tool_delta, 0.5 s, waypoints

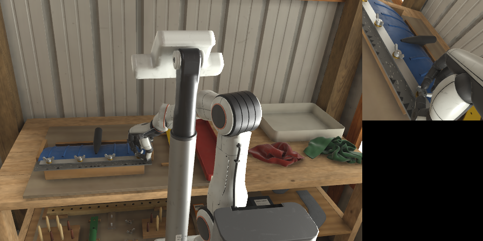R -133 769 1111, -5 100 5, -68 -7 73, 7, tips 25 44 155, 26 84 157, 9 61 105, -14 57 94, -30 55 85. Base. Camera 861, 3 47 88, 100 -6 0

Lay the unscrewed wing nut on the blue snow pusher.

R500500500500500500494t500504499i500493498m500500497r500500497l500501497 B500500500
